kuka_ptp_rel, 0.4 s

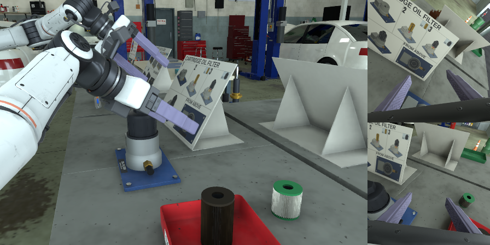R joints 58 65 -50 132 -135 70 53, 540 -234 178, 80 15 -58, 18 -98 0, 92. L joints 100 26 -81 99 -121 79 -72, 611 37 252, 72 -17 -68, 32 -79 53, 96. Torso joints 346. Camera 265 -755 361, 47 83 -30, 87 -49 -1

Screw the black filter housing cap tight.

R: PTP_REL {A1 0.05, A2 -0.06, A3 -0.01, A4 0.02, A5 -0.02, A6 0.10, A7 0.02}
L: PTP_REL {A1 -0.19, A2 0.30, A3 0.09, A4 0.08, A5 -0.38, A6 -0.46, A7 0.32}
